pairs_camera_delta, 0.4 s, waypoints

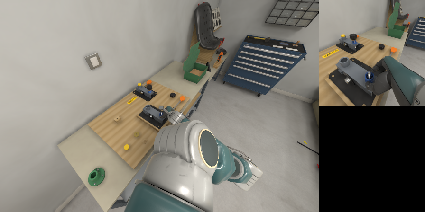R 21 63 784, -51 39 77, 37 -71 60, 15, tips 15 25 124, 16 66 125, 6 45 63, -10 43 56, -22 42 50. Base. Head -68 49. Camera 750, 0 -66 -75

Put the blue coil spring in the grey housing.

position x=+0 y=+3 z=+3 grip=-15 thumb thumb_x=+1 thumb_y=+10 thumb_z=-2 index index_x=+2 index_y=-10 index_z=-3 middle middle_x=+0 middle_y=+0 middle_z=+0 ring ring_x=+0 ring_y=+0 ring_z=+0 little little_x=+0 little_y=+0 little_z=+0 | base forward=+0 left=+0 turn_left=+0.0
